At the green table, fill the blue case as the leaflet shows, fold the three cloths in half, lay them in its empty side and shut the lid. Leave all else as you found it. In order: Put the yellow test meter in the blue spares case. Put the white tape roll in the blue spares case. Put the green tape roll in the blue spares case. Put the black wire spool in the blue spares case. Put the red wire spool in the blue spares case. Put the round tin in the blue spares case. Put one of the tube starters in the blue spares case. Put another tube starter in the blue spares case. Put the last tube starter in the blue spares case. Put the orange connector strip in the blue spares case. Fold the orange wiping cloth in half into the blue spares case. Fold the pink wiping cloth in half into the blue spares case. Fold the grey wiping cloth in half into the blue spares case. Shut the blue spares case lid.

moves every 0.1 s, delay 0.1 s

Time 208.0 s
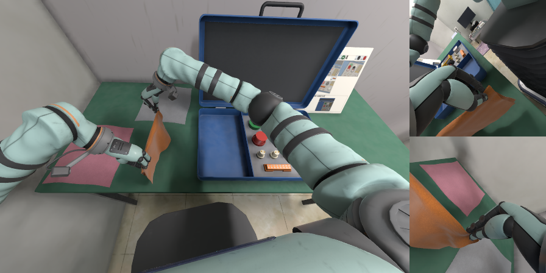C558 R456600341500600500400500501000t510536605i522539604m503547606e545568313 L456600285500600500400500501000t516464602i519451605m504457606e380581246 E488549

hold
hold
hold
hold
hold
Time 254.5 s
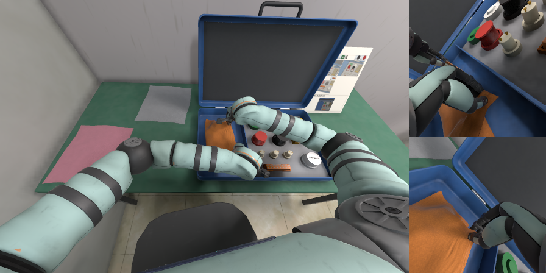C558 R532624346500600500501500600000t513533603i517544605m504543604e600585292 L537633306500600501484501401001t514467603i517454604m504453604e459582284 E488549

Li500508497m500502499
hold
Lm500502500
Lt501489496
hold
Li499509497
L499500498m500502499
R499497499 L498498498e500494503
R498496499 L497494498500499500500t501488496e500489506
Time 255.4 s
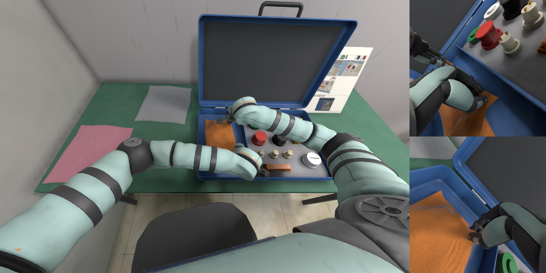C558 R532624346500600500501500600000t513533603i517544605m504543604e600584292 L537633306500600501484501401000t514467603i517455605m504456604e458581284 E488549

R496495499 L495490499500498500500i499509496e499487507
R496494498500501499500 L494488499e497487507
R496494498 L494486498499499500500i500510496m500502499e497487506
R496494498 L494486498499498501500e498487506
R496494498 L493487498500498501500e498486506
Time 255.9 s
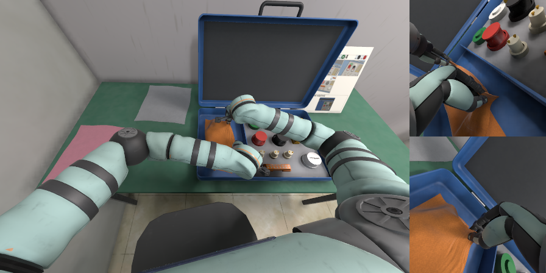C558 R530622346500600500502500600000t513533603i517544605m504543604e598584293 L535627306500600500487500401000t514466603i518454605m504456603e457573288 E488549

R495493498 L493487499500498500500e495488505
R494492499 L492487499500498500500t500488495
R493492499 L491489498500498500500
R493492498 L490489498
R493492498 L490489498500499500500
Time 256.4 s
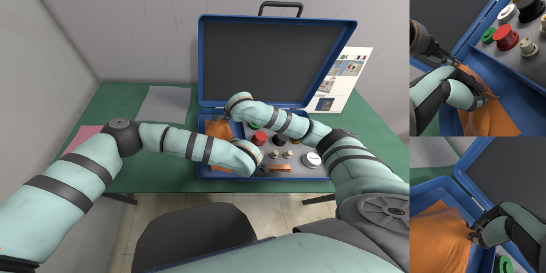C558 R527619346500600500502500600000t513533603i517544605m504543604e596584295 L530621305500600500490500400000t514466603i519455605m504457603e453569290 E488549

R493491498 L490489499500498500500
R493491498 L490489498
R493492498 L490490498500499500500
R491492499 L490491498500498500500
R491492499 L489491499
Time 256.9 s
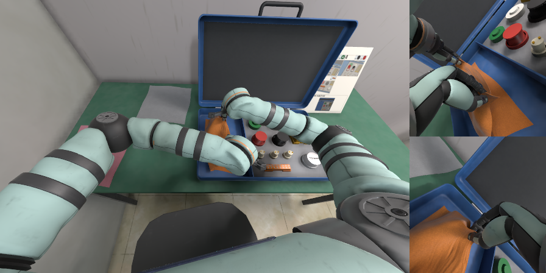C558 R524615345500600500502500600000t513533603i517544605m504543604e593583298 L525616305500600500493500400000t514466603i519455605m504457603e449566291 E488549

R491493498 L488492499
R490493498 L487492499
R489493499 L488493499
R490494499 L488494498
R492495498 L491495498
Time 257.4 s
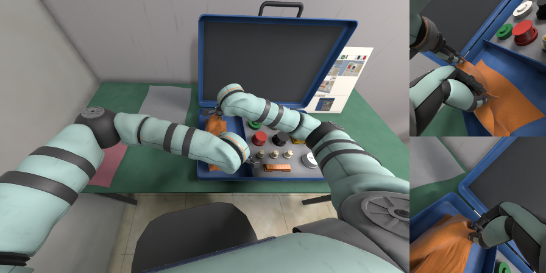C558 R519612345500600500502500600000t513533603i517544605m504543604e588582301 L519613305500600500494500400000t514466603i519455605m504457603e443564292 E488549

R495495498 L494496499
R497497499 L497497499
hold
hold
hold
hold
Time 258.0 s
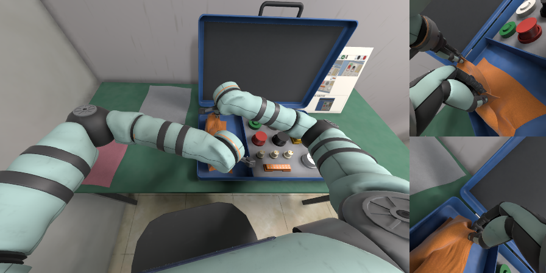C558 R517611345500600500502500600000t513533603i517544605m504543604e587582301 L517612305500600500494500400000t514466603i519455605m504457603e441563292 E488549

R499498498
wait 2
R499498499
L498498499
R497497499 L497497499
R495496498 L496496498
R493494498501500500500 L493494499
R491492499 L490493499
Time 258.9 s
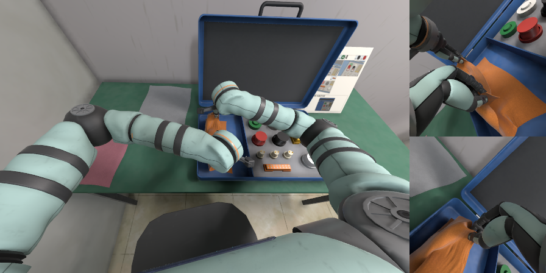C558 R515610345500600500502500600000t513533603i517544605m504543604e585582302 L515611305500600500494500400000t514466603i519455605m504457603e439562293 E488549

R490492499 L489492499
R489492499500499500500 L489491499
R489491498 L489491498
R489491498 L489491499
R489492499 L489492499
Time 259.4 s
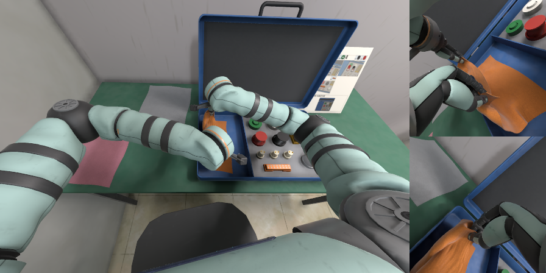C558 R510606345500600500501500600000t513533603i517544605m504543604e580581305 L509607305500600500494500400000t514466603i519455605m504457603e434559293 E488549

R489494499 L489494499
R489496499 L489495499
R489497499 L489497499
R489498498 L489499498
R490500498 L489500499
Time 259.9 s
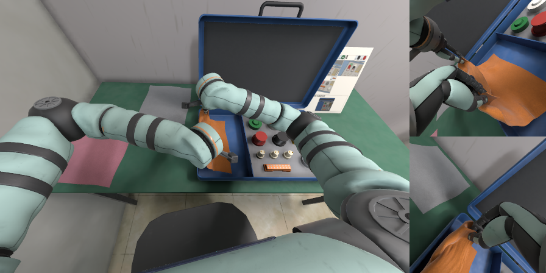C558 R504605345500600500501500600000t513533603i517544605m504543604e574580307 L503605305500600500494500400000t514466603i519455605m504457603e428558292 E488549

R490501499 L490501499
R490500499 L490501499
R491501499 L491502499
R493503499 L493503499
R495505498 L496505499
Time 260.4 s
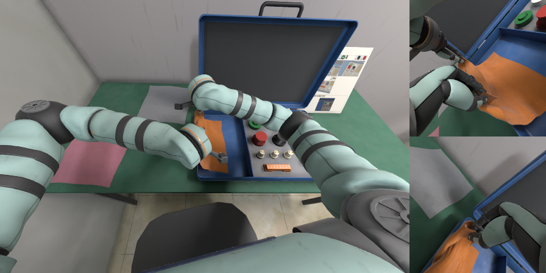C558 R499607345500600500501500600000t513533603i517544605m504543604e570581308 L498607305500600500494500400000t514466603i519455605m504457603e423559291 E488549

R497506498 L497506499
R498506499 L498506499
R499505499 L498506499
R499503499 L499504499
R499502499 L499502498
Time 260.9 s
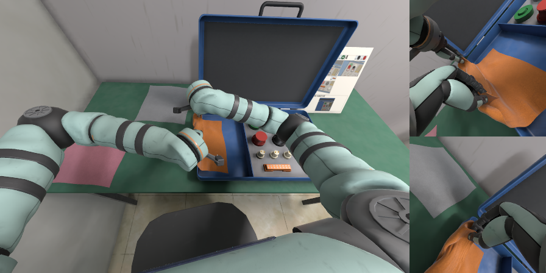C558 R498611345500600500501500600000t513533603i517544605m504543604e569583307 L497611305500600500494500400000t514466603i519455605m504457603e422562290 E488549

hold
L500498499
hold
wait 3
Le499510498
Le499520495
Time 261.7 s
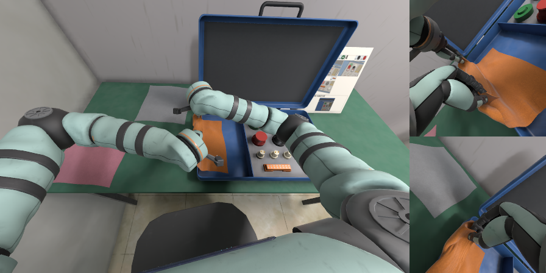C558 R498611345500600500501500600000t513533603i517544605m504543604e569583307 L497611305500600500494500400000t514466603i519455605m504457603e421564289 E488549

Le499524493
R500496499 L501498499e501516494
R502495498 L502496498e502506498
R505492498 L504492498
R507489499 L507489499
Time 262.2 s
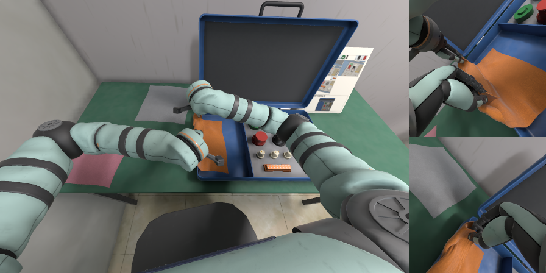C558 R498610345500600500501500600000t513533603i517544605m504543604e570582307 L498610305500600500494500400000t514466603i519455605m504457603e422570288 E488549

R508485499 L509486500
R510483498 L510484498
R511483499 L511482498e511482507
R511482499 L511482499e511479507
R511483499 L511483499e512483506
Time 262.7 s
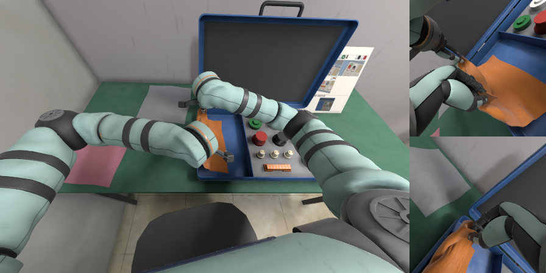C558 R504602345500600500501500600000t513533603i517544605m504543604e575578308 L503602305500600500494500400000t514466603i519455605m504457603e428561292 E488549

R512484499 L512484499e512488504
R512484499 L513484499e513489504
R513484498 L513484498e514489503
R514485498 L513485498e515490502
R514484498 L514485499
